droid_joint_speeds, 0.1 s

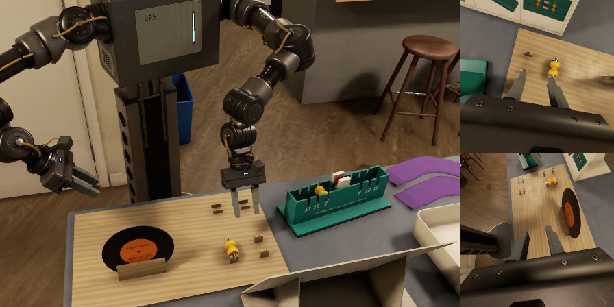R joints 33 74 -24 110 -70 22 -129, 451 -378 232, 22 67 -71, 95 -31 0, 34. L joints 90 -2 -113 80 -55 -23 -26, 619 -33 117, 47 -14 -87, -29 -96 0, 43. Torso joints 768. Base. Camera 1293 -547 956, -66 44 -61, 54 84 3

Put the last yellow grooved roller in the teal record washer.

[0.01, -0.01, 0.00, 0.00, -0.01, -0.01, 0.01, 0.69, -0.24, -0.42, -0.07, -0.73, 0.15, 0.14, -0.25, 0.61, 0.000, 0.000, 0.000, 0.00]
